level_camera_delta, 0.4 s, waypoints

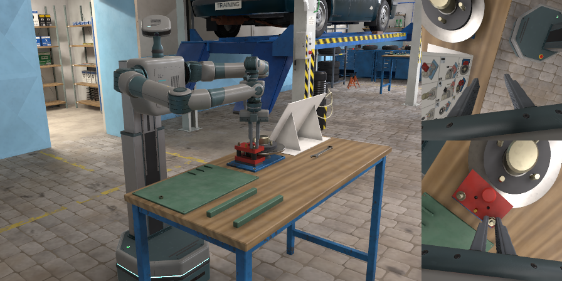R 186 518 1770, 0 100 0, 99 0 -16, 16. L 214 431 2142, 0 100 0, -95 0 31, 60. Base. Camera 621, -1 27 96, 100 3 0

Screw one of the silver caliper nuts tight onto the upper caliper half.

R499500500500501500512 L499500500 B500500500
